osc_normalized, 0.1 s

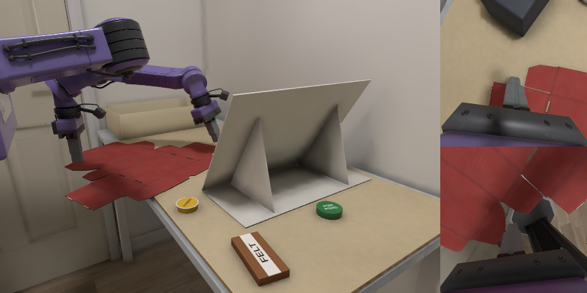R 261 75 821, 0 -1 -100, -31 -95 1, 0. L 692 -7 827, 29 -18 -94, -88 -43 -19, 0. Base. Camera 220 -837 1112, 48 82 -31, 86 -51 -2

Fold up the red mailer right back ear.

[0.000, 0.000, 0.000, 0.000, 0.000, 0.000, 1.00, 0.000, 0.000, 0.000, 0.000, 0.000, 0.000, 1.00, 0.000, 0.000, 0.000]
